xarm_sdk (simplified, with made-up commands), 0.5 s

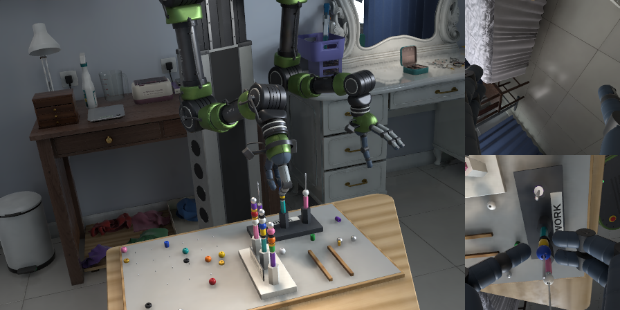R 498 -251 126, 0 -1 -100, -92 40 0, 22, tips 0 -21 130, 12 18 130, -12 20 131. L 438 224 68, 66 0 -76, -75 6 -65, 126, tips 0 75 145, 12 -74 147, -12 -74 147. Base. Camera 1346 -957 670, -77 52 -37, 59 81 -9
right.set_servo_cartesian([497.7, -251.1, 125.8, -179.8, -0.3, -113.3])
right.set_gripper_position(151)
right.move_thumb(0.0, -20.6, 129.6)
right.move_index(11.5, 18.3, 130.0)
right.move_middle(-11.5, 19.5, 131.0)
left.set_servo_cartesian([437.8, 224.2, 67.8, -139.1, 1.9, -92.6])
left.set_gripper_position(850)
left.move_thumb(0.0, 75.2, 145.4)
left.move_index(11.5, -74.1, 146.5)
left.move_middle(-11.5, -74.1, 146.5)
base.move(0.0, 0.0, 0.0)

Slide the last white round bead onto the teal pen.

right.set_servo_cartesian([514.5, -263.7, 171.8, -180.1, 0.0, -117.8])
right.set_gripper_position(154)
right.move_thumb(0.0, -20.7, 129.5)
right.move_index(11.5, 18.8, 129.9)
right.move_middle(-11.5, 19.5, 130.9)
left.set_servo_cartesian([437.9, 224.3, 67.7, -139.1, 2.0, -92.6])
base.move(0.0, -0.1, 0.0)
